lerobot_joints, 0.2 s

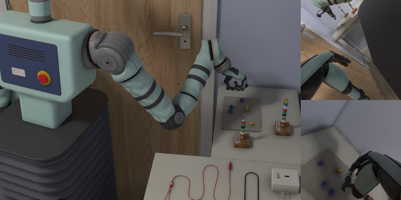R joints 15 29 22 106 40 -130 101, 412 -529 89, 1 0 -100, 24 -97 0, 4, tips 15 27 90, 16 49 91, 6 37 56. L joints -8 -2 -24 144 66 -130 11, 249 60 81, 0 0 -100, -42 91 0, 81, tips 13 10 103, 18 -89 104, 3 -90 105. Torso joints 254. Base. Camera -1061 -901 1102, 74 36 -57, 42 -91 -4
{"right_j1.pos": 14.6, "right_j2.pos": 28.9, "right_j3.pos": 21.7, "right_j4.pos": 106.3, "right_j5.pos": 39.5, "right_j6.pos": -129.6, "right_j7.pos": 101.5, "right_grip.pos": 5, "right_thumb_x.pos": 14.7, "right_thumb_y.pos": 26.6, "right_thumb_z.pos": 90.0, "right_index_x.pos": 15.9, "right_index_y.pos": 49.1, "right_index_z.pos": 91.2, "right_middle_x.pos": 5.6, "right_middle_y.pos": 36.6, "right_middle_z.pos": 56.1, "left_j1.pos": -8.1, "left_j2.pos": -1.9, "left_j3.pos": -24.4, "left_j4.pos": 143.9, "left_j5.pos": 66.5, "left_j6.pos": -130.4, "left_j7.pos": 10.6, "left_grip.pos": 100, "left_thumb_x.pos": 12.8, "left_thumb_y.pos": 10.4, "left_thumb_z.pos": 103.3, "left_index_x.pos": 17.8, "left_index_y.pos": -89.1, "left_index_z.pos": 104.3, "left_middle_x.pos": 3.4, "left_middle_y.pos": -89.5, "left_middle_z.pos": 105.2, "t1.pos": 253.6, "forward.pos": 0.0, "left.pos": 0.0, "turn_left.pos": 0.0}

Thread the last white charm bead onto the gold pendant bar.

{"right_j1.pos": 11.9, "right_j2.pos": 28.3, "right_j3.pos": 29.7, "right_j4.pos": 113.7, "right_j5.pos": 45.7, "right_j6.pos": -137.1, "right_j7.pos": 98.8, "right_grip.pos": 0, "right_thumb_x.pos": 14.8, "right_thumb_y.pos": 28.7, "right_thumb_z.pos": 89.4, "right_index_x.pos": 16.2, "right_index_y.pos": 46.5, "right_index_z.pos": 90.0, "right_middle_x.pos": 5.5, "right_middle_y.pos": 36.6, "right_middle_z.pos": 56.3, "left_j1.pos": -8.0, "left_j2.pos": -1.9, "left_j3.pos": -24.4, "left_j4.pos": 144.0, "left_j5.pos": 66.5, "left_j6.pos": -130.5, "left_j7.pos": 10.7, "left_grip.pos": 100, "left_thumb_x.pos": 12.7, "left_thumb_y.pos": 10.3, "left_thumb_z.pos": 103.3, "left_index_x.pos": 17.8, "left_index_y.pos": -89.0, "left_index_z.pos": 104.3, "left_middle_x.pos": 3.4, "left_middle_y.pos": -89.5, "left_middle_z.pos": 105.2, "t1.pos": 253.5, "forward.pos": 0.1, "left.pos": 0.0, "turn_left.pos": 0.0}
